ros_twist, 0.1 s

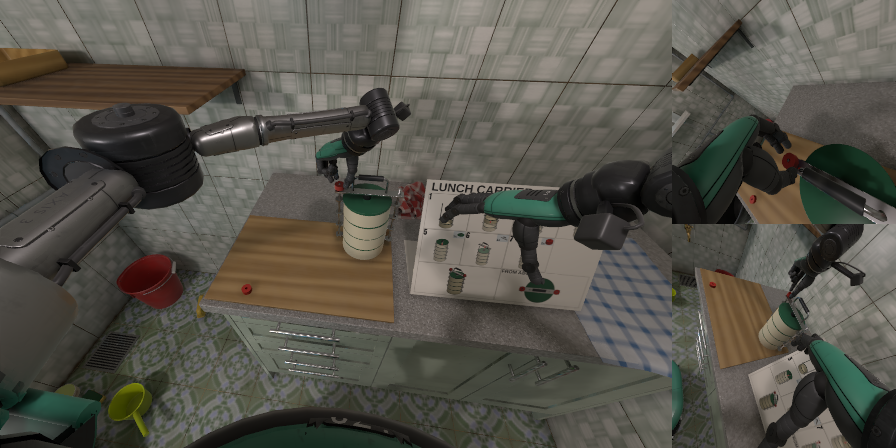R 376 -198 1182, 0 0 -100, 73 68 0, 96, tips 15 -33 109, 21 126 110, 3 127 111, -13 127 108, -30 122 87. L 582 74 1152, 3 1 -100, -62 -79 -2, 28, tips 15 -25 124, 24 -68 125, 6 -69 125, -10 -40 66, -21 -39 60. Base. Head 8 45. Camera 81 12 1504, 70 10 -71, 14 -99 0

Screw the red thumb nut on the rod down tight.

right_twist: {linear: {x: 0.000, y: 0.000, z: 0.000}, angular: {x: 0.00, y: 0.00, z: 0.00}}
right_gripper: {position: 0.096}
right_thumb: {thumb_x: 0.000, thumb_y: 0.000, thumb_z: 0.000}
right_index: {index_x: 0.000, index_y: 0.000, index_z: 0.000}
right_middle: {middle_x: 0.000, middle_y: 0.000, middle_z: 0.000}
right_ring: {ring_x: 0.000, ring_y: 0.000, ring_z: 0.000}
right_little: {little_x: 0.000, little_y: 0.000, little_z: 0.000}
left_twist: {linear: {x: 0.005, y: -0.003, z: -0.004}, angular: {x: 0.00, y: 0.00, z: 0.00}}
left_gripper: {position: 0.029}
left_thumb: {thumb_x: 0.000, thumb_y: 0.000, thumb_z: 0.000}
left_index: {index_x: 0.000, index_y: 0.000, index_z: 0.000}
left_middle: {middle_x: 0.000, middle_y: 0.000, middle_z: 0.000}
left_ring: {ring_x: 0.000, ring_y: 0.000, ring_z: 0.000}
left_little: {little_x: 0.000, little_y: 0.000, little_z: 0.000}
cmd_vel: {linear: {x: 0.000, y: 0.000}, angular: {z: 0.00}}
head: {pan: 0.00, tilt: 0.00}
